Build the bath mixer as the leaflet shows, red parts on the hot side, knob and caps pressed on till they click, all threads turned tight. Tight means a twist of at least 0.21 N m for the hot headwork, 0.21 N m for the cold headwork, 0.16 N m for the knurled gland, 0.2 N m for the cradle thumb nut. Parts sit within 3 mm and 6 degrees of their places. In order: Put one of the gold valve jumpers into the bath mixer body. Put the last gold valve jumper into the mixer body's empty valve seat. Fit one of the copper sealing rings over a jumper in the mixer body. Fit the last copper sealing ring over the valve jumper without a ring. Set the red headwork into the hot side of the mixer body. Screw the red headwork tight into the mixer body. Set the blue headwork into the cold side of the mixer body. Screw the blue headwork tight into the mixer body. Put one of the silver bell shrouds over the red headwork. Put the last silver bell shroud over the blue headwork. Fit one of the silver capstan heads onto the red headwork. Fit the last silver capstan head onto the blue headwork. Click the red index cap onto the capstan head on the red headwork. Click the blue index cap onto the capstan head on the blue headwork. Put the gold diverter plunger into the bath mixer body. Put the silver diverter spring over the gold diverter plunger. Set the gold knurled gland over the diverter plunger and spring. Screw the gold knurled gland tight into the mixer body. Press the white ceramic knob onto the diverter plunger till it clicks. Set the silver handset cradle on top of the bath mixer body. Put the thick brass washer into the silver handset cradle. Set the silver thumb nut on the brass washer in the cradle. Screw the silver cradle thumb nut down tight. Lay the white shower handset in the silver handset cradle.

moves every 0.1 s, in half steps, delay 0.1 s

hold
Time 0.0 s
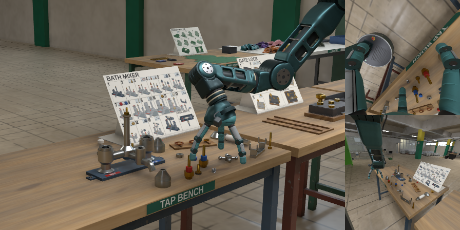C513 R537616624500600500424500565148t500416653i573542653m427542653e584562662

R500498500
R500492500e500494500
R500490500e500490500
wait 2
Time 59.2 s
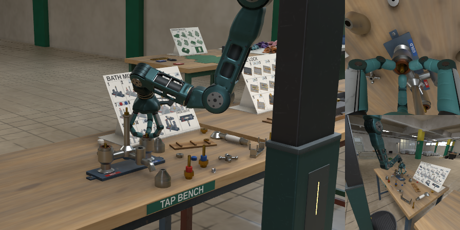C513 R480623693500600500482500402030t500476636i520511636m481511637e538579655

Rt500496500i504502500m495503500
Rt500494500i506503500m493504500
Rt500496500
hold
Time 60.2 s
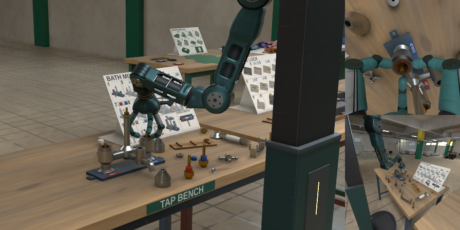C513 R480623693500600499482500402044t500470636i526515636m474515637e538579655

R498470501
R500490500
hold
hold
R500500500t500498502i502501502m498501502
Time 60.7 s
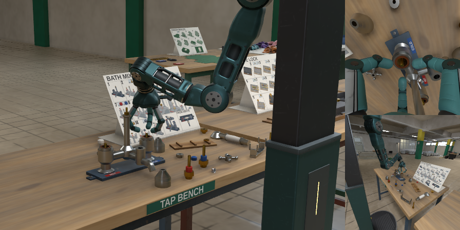C513 R480618693500600500482500402044t500470636i526515636m474515637e537579656

Rt500487511i512507511m488507510
Rt500470517i529516517m471517517
Rt500459514i538522514m462522514
Rt500459506i535520506m465520506
Ri522513499m478513499
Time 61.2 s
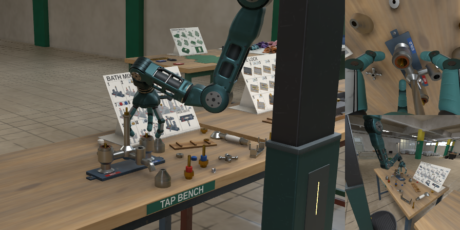C513 R480618693500600500482500402100t500443653i551529653m449529653e537579656

Rt500487498i510506498
hold
hold
R524496496t500510500i495497500m505497500
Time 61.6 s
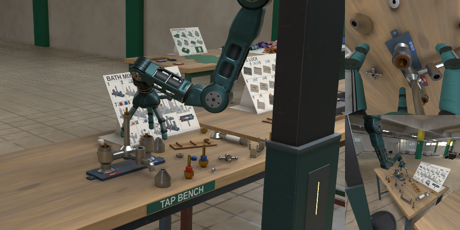C513 R480618693500600500482500402148t500416653i572542652m427542653e537579656

R549494489502498499500t500515500i490494500m510494500
R568492465501494502500t500512500i490494500m510494500
R574490440501488502500t500507500i490494500m510495500
R568490421501482502500t500504500i490494500m510494500
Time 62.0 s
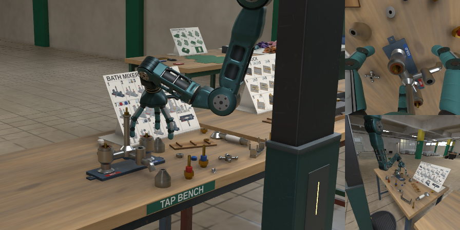C513 R488617690500600500484500401129t500429653i564537653m436537653e545581653

R554494413500478500500t500504500i490494500m510494500
R539500423499478498500t500505500i490494500m510494500
R526504440499480496500t500507500i490494500m510494500
R511504466497488497500t500507500i490494500m510494500
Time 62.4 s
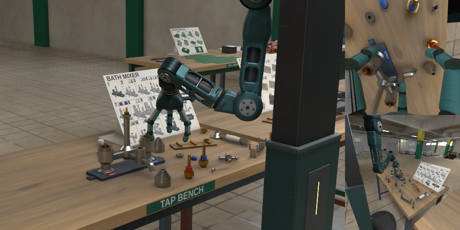C513 R501616673499600501498501400108t500434653i552530653m447530653e562583647

Rt500508500i490494500m510494500
Rt500508500i490494500m510494500
Rt500509500i490494500m510494500
R500500500500500500500t500509500i490494500m511494500
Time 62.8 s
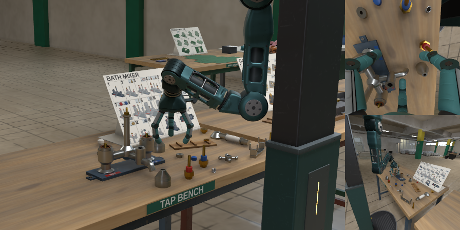C513 R502616669500600500504500400085t500444653i541524653m459524653e564583647

Rt500510500i489494500m511494500
Rt500512500i489494500m511494500 B491500499
Rt500512500i490494500m510494500 B476500498
Rt500513500i495497500m505497500 B462500497
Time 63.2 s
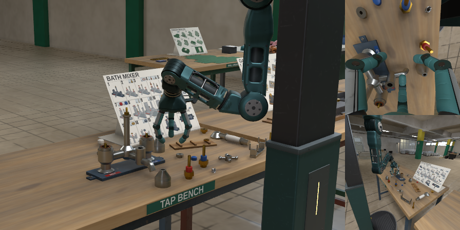C513 R503617668500600500504500400058t500456653i529517653m471517653e565583647

Rt500513500i496498500m504498500 B456500497
Rt500503499i495497498m505497498 B460500497
Rt500512495i483490492m518490492 B472500498
Rt500504500i500500499m501500500
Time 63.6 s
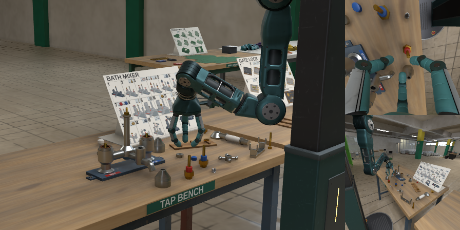C513 R515616656500600500503500400038t500470653i522513653m477513653e576583635

Rt500510497i491495496m509495496
Rt500496502i509505504m491505504
Rt500499501
Rt500497502
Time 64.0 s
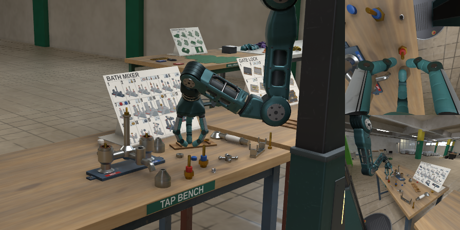C513 R516617656500600500503500400021t500477650i515508649m486508649e578583633

hold
hold
hold
hold
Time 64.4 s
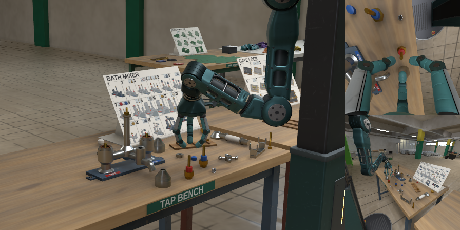C513 R517616654500600500503500400035t500474652i522513652m478513653e578583633

hold
R501518497
R503538497
R504552499
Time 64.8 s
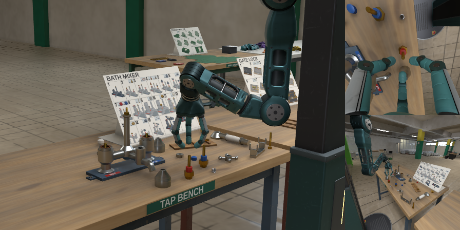C513 R516618655500600500503500400035t500474652i522513652m478513653e579583633

R500556500
R498558501
R500556500
R502548499
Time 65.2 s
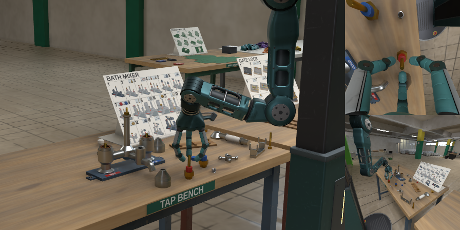C513 R517629655500600500503500400035t500474652i522513652m478513653e582583633

R502538499
R500522500
hold
hold
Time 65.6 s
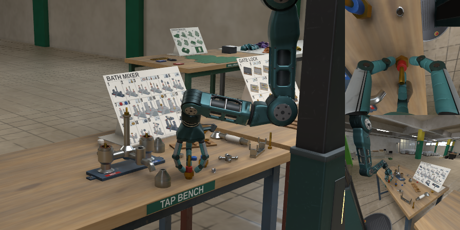C513 R517637655500600500503500400035t500474652i522513652m478513653e583583633

hold
Rt500502500i498499500m503498500
Rt500504500i496498500m505497500
Rt500504500
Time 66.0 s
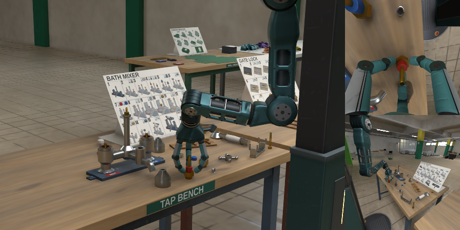C513 R517638655500600500503500400034t500474652i522513652m478513653e583583633

Rt500504500i496498500m505497500
Rt500504500i496498500m505497500
Rt500504500i496498500m501500499
Rt500504500i496498500m500500499
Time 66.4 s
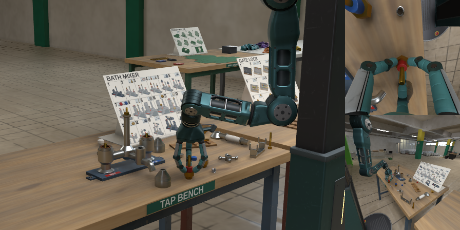C513 R517637655500600500503500400024t500479652i518510652m483510653e583583633

Rt500499500i496498500
Rt500503499i496497498m506497498
Rt500509496i488493493m513492494
Rt500514493i483490489m519489490
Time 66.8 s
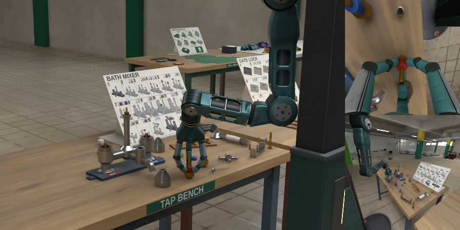C513 R517637655500600500503500400021t500481652i516509653m484509652e583583633

Rt500511495i486492492m516491492
hold
Rt500509496
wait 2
R496478499500496500500
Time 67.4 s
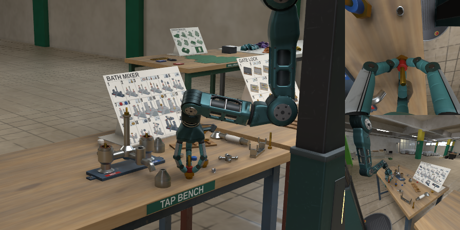C513 R517637655500600500503500400020t500483652i516509653m484509653e583583633

R488456496500492500500
R463442492501480502500
R440442487502468499500t500510495i485491491m517490490
R418444484502462499500t500512494i483490489m519489489
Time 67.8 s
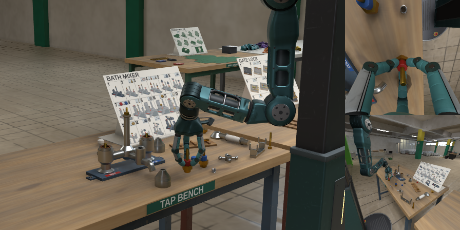C513 R514630654500600500510500400019t500483652i516509653m484509653e580583633

R406450486500462500500t500513493i481489488m521488487
R398456493498466501500t500514493i480488487m522487487
R396460500500468500500
R395464509500470500500
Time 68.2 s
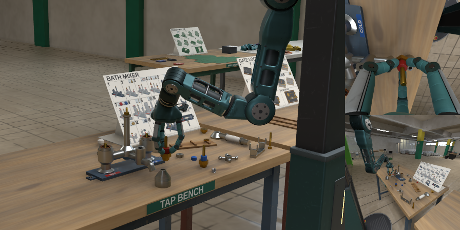C513 R495620651500600500536500407019t500483651i516509653m484509653e564582633

R395466514500472500500
R397468519498476501500
R396472524498476501500
R396474530501478502500
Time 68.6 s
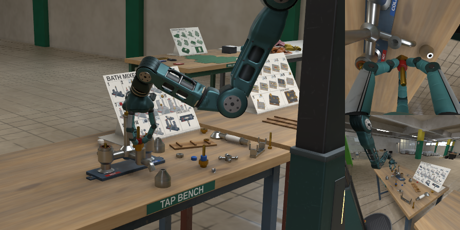C513 R473613654501600500554499416019t500483651i516509653m484509653e544577635

R400478535501480502500
R418488531499482503500
R439496526499486504500
R469500513501492504500
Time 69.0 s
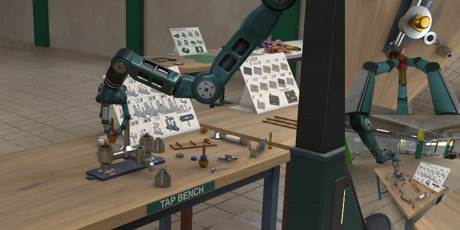C513 R452608660501600500566499425019t500483651i516509653m484509653e527567639

hold
hold
hold
R500500500
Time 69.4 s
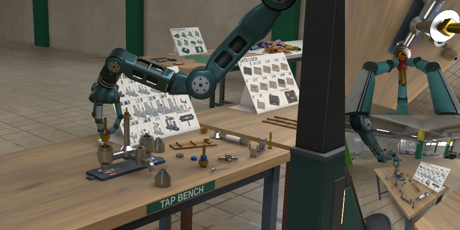C513 R448608662500600500569500427019t500483651i516509653m484509653e524565640

hold
R499500503497500499500
R499500504492500496500
R501502504490500495500
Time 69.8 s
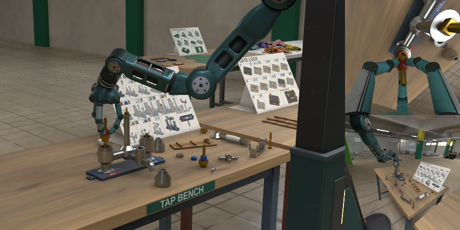C513 R448609662500600500569500427019t500483651i516509653m484509653e524565640

R501506502
R500508500
R500510500
hold
